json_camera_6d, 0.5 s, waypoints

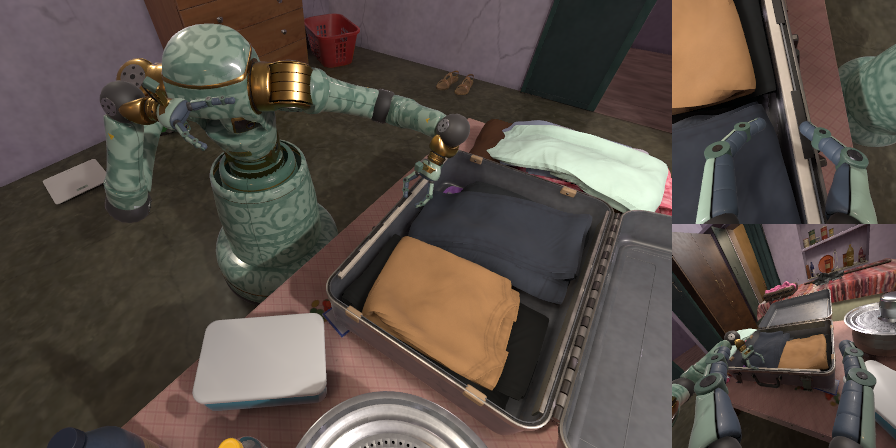R -189 -160 524, 95 25 -18, -30 86 -42, 83, tips 0 -50 96, 0 49 97. L 175 -58 775, -42 81 40, -62 -58 53, 26, tips 0 18 95, 0 -20 97. Camera 666, -4 -68 -74
{"right": {"position": [-0.189, -0.160, 0.524], "rotation": [-0.055, -0.452, -0.890, -0.304, 0.857, -0.417], "gripper": 0.083, "thumb": [0.000, -0.050, 0.096], "index": [0.000, 0.049, 0.097]}, "left": {"position": [0.175, -0.058, 0.775], "rotation": [-0.664, 0.030, -0.747, -0.619, -0.581, 0.528], "gripper": 0.026, "thumb": [0.000, 0.018, 0.095], "index": [0.000, -0.020, 0.097]}}

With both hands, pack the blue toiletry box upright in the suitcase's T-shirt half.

{"right": {"position": [-0.189, -0.160, 0.524], "rotation": [-0.056, -0.454, -0.889, -0.303, 0.856, -0.418], "gripper": 0.083, "thumb": [0.000, -0.049, 0.096], "index": [0.000, 0.049, 0.097]}, "left": {"position": [0.165, -0.060, 0.785], "rotation": [-0.660, 0.028, -0.751, -0.620, -0.584, 0.524], "gripper": 0.041, "thumb": [0.000, 0.027, 0.096], "index": [0.000, -0.025, 0.096]}}
